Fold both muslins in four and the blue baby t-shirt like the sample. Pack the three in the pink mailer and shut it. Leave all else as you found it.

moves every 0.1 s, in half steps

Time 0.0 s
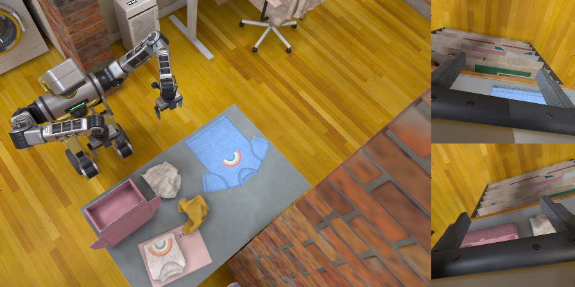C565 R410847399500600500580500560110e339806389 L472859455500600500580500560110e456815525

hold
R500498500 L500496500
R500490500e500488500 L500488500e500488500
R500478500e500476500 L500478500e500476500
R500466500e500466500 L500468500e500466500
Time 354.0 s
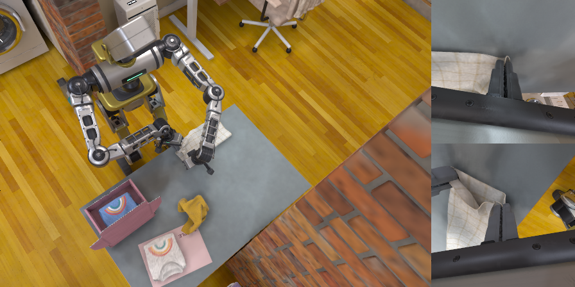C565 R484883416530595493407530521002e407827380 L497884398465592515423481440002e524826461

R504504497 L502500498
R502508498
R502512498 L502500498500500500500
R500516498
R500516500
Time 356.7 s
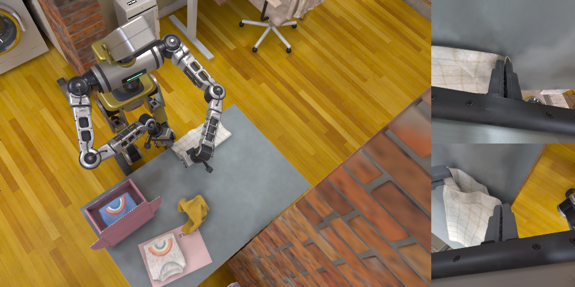C565 R476882421548587489415549519002e397831378 L495884400464592515423480439002e525827463

R499488504498500488500
hold
hold
hold
hold
R505486503497498494500 L501492504e507490503
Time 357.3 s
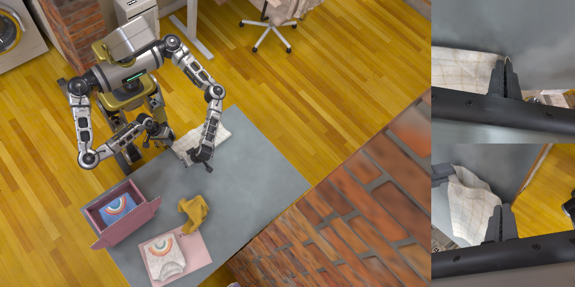C565 R476881421551585489417552519002e396832378 L495883400464592516423480439002e525827463

R509474507497500490500 L501486510502500498500
R510468511499500490500 L502482514
R512468510499500490500 L500482514502500498500
R511468508497500490500e512486498 L502480512504500497500
R511468508497500490500 L502482512504500497500
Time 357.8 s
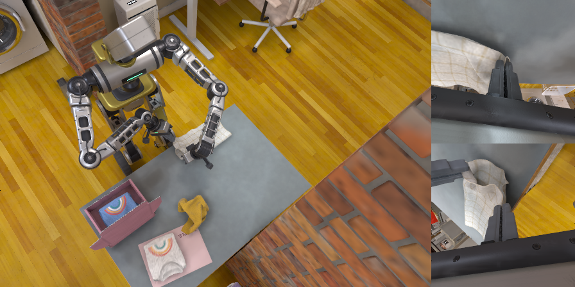C565 R479872424559580487422560517002e398830378 L496878404467593517423484439002e528824465

R512468510499500490500 L500482512502500498500
R510470511499500490500 L500484512502500498500
R505480505 L501490508
L500496502
hold
hold
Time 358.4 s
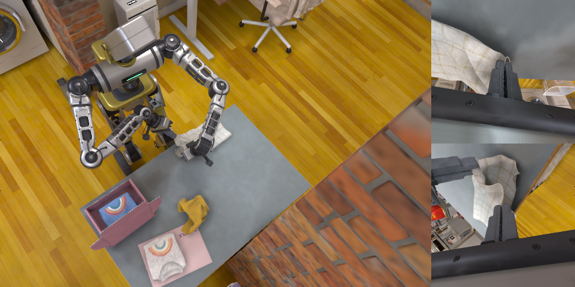C565 R481867425563577486425564517002e400828378 L496876406468593518422485439002e529822466

hold
R507512491499500496500 L503506493501498504500
R512524482499500494500 L506510485499496510500
R513530478499500494500 L507512481500496512500
R513528478499500492500 L507512481500498512500
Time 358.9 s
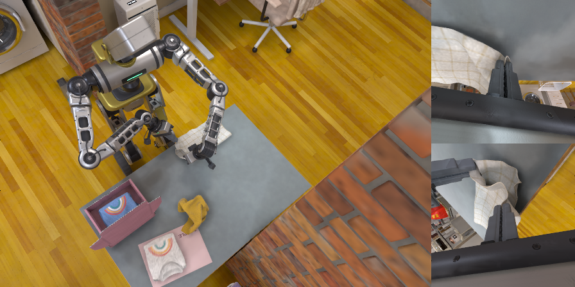C565 R483872422566574485428567516002e397831378 L497878402461590518425480437002e528824465

R513528478499500492500 L506512483500498512500
R513528478499500494500 L508512483499496510500
R513526480497500494500 L508512483499496510500
R511526480497500492500 L506512483499496510500
R506516487 L502508490501498508500
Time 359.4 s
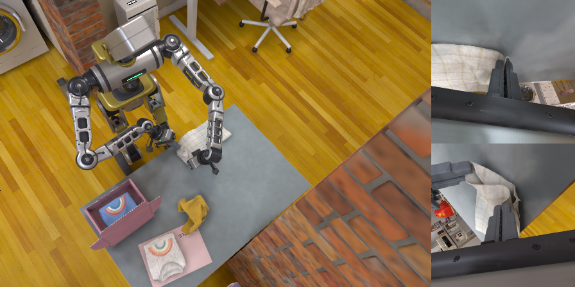C565 R486879416570570484432572515002e393835379 L499881398452586516429473435002e524826461

hold
R500500500
hold
L502500500
R498500500
R490500503
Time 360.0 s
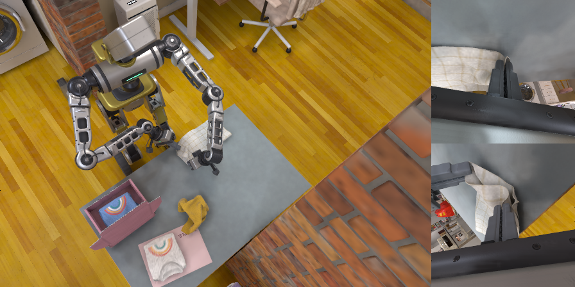C565 R486879416570569484432572515002e392835379 L499881398451586517429472435002e523826460

R481500505
R481500505
R486502504500500500510
R494502503500500500507
hold
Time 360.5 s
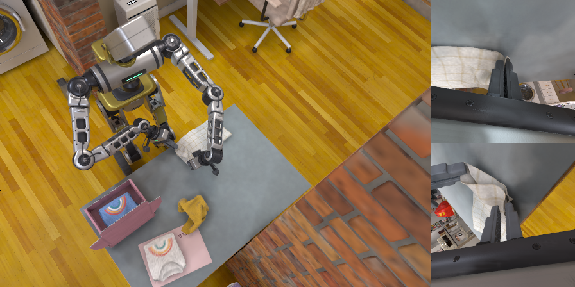C565 R482879417570569484432572515007e389836379 L499881398451586517429472435002e523826460

R500500500500500500505
hold
hold
R500498500
R494494501
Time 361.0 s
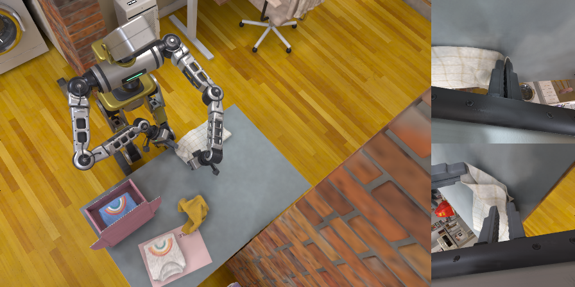C565 R482879417570570484432572515014e389836379 L499881398451586517429472435002e523826460

R488488502500500500504
R478478503
R475474506
R482482505
hold
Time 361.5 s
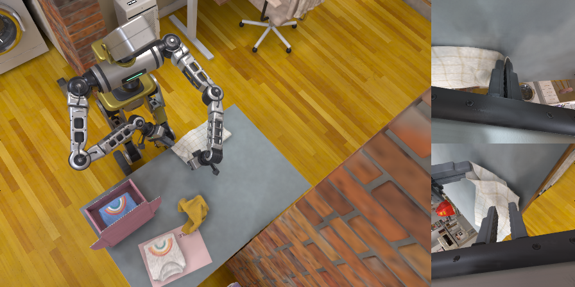C565 R477874418570569484432572515018e386834378 L499881398451586517429472435002e523826460

hold
hold
hold
R496494503521522503503
R490488503539544506505
R488486504545552505500e513516508
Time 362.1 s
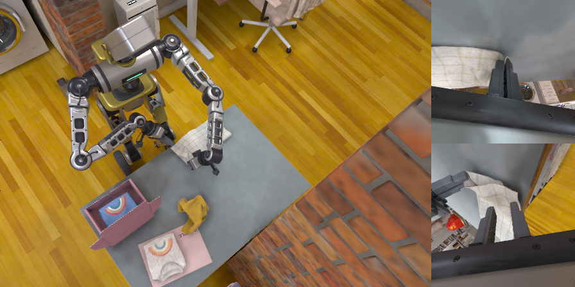C565 R476873418565574483436565542023e387835378 L499881398451586517429472435002e523826460

R490488503545552505500
R492490503546552507500
R496490503546552507505
R496492503545552505500
R498494500545554505500
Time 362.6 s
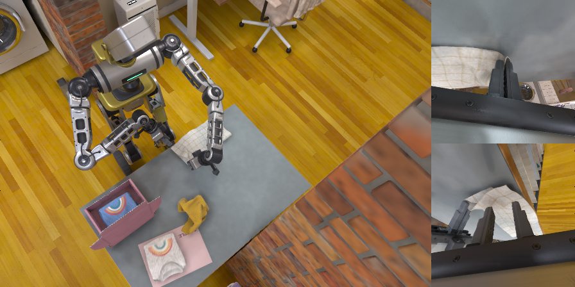C565 R474870419553584489468532589028e390841381 L499881398451586517429472435002e523826460

R500496500539556506500
R502498498533560507504
R504500497531562505500
R504500499531562505500e527518518
R506500499531562507500
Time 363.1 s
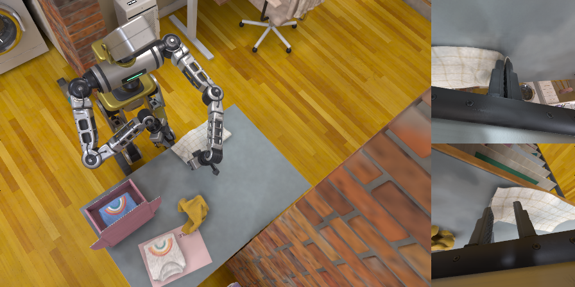C565 R475870419542590490522501598032e396847386 L499881398451586517429472435002e523826460

R508498497531562507504
R508498497531562505500
R506500497531562505500e519498505
R508502497525564506500e520472487
R510504497521566507500e523460480
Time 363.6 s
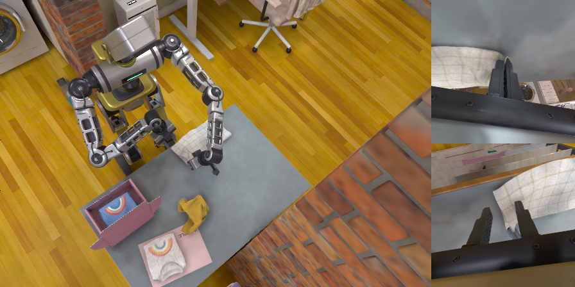C565 R477870418531595493573480565036e403848388 L499881398451586517429472435002e523826460

R510506499519566507500e524464484
R510508499519564507500e523476494
R512508498519564507500e522482499
R514512496519566507500e520488501
R516514496519566507500e519498507
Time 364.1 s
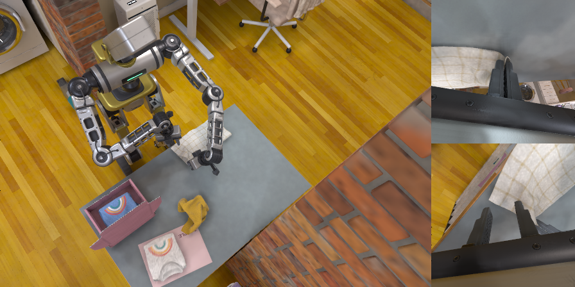C565 R480872417520598495598480506036e409841386 L499881398451586517429472435002e523826460

R514514498517560508500e517494506
R508508499511536504500e510490499
R502502500504512501500
hold
hold
hold
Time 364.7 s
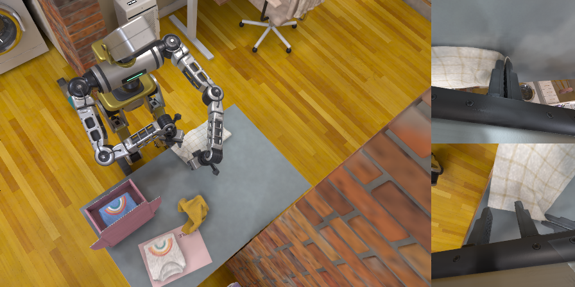C565 R482874417516599497597483483036e411840387 L499881398451586517429472435002e523826460

R496506501500500500508
R494510499500500500514
R494514499
R496516501
R496522501
